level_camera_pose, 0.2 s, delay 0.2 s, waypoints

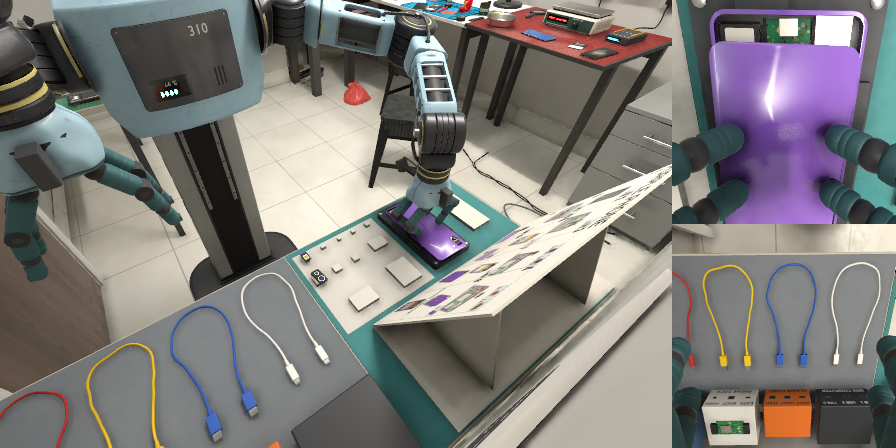R -257 251 245, 0 100 0, 83 0 56, 112, tips 19 -66 131, 19 66 131, -19 66 131, -19 -66 131. L 169 512 494, 1 100 0, 83 -1 56, 42, tips 19 29 114, 19 -29 113, -19 -29 113, -19 29 113. Base. Camera 1297, -2 71 70, 100 3 0
R436563311500600500583500556112t500500500i500500500m500500500r500500500 L542628373501600500583499556042t500500500i500500500m500500500r500500500 B500500500

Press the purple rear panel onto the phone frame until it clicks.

L543627374500600500583500556045t500501500i500498501m500498502r500502502
